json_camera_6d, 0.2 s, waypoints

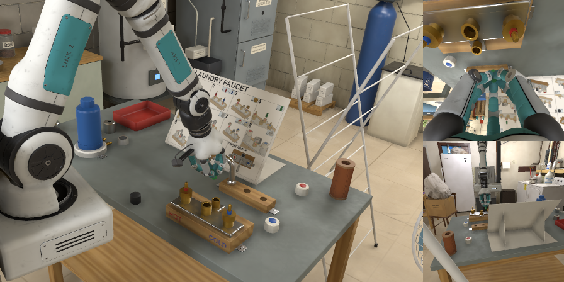R 2 81 1203, 20 72 67, 12 -69 71, 7, tips 0 -11 147, 11 -4 147, 7 10 147, -7 9 147, -10 -3 147. Base. Camera 1609, 6 -89 -45
{"arm": {"position": [0.002, 0.081, 1.203], "rotation": [-0.973, 0.059, 0.224, 0.120, -0.695, 0.709], "gripper": 0.007, "thumb": [0.000, -0.011, 0.147], "index": [0.011, -0.004, 0.147], "middle": [0.007, 0.010, 0.147], "ring": [-0.007, 0.009, 0.147], "little": [-0.010, -0.003, 0.147]}, "base": [0.000, 0.000, 0.000]}

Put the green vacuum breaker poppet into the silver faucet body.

{"arm": {"position": [0.012, 0.091, 1.185], "rotation": [-0.988, 0.025, 0.152, 0.107, -0.598, 0.794], "gripper": 0.000, "thumb": [0.000, -0.002, 0.142], "index": [-0.001, 0.000, 0.140], "middle": [0.000, -0.001, 0.139], "ring": [0.002, -0.002, 0.139], "little": [0.003, 0.000, 0.140]}, "base": [0.000, 0.000, 0.000]}
